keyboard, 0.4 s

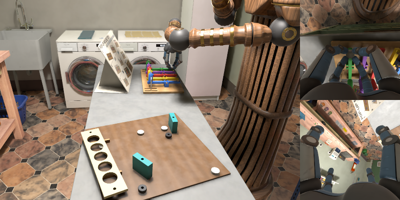R -201 -2 1274, -55 82 -17, 26 -3 -97, 195, tips 0 -110 179, 109 0 179, 0 109 179, -109 0 179. L 167 544 1556, 0 100 0, 76 0 -65, 25, tips 0 23 177, 22 1 177, 0 -22 177, -23 0 177. Base. Camera 611, 1 46 89, 100 -3 0

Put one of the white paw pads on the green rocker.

L> z5 thumb 0 9 3 index 11 -1 4 middle 0 -11 4 ring -11 0 4
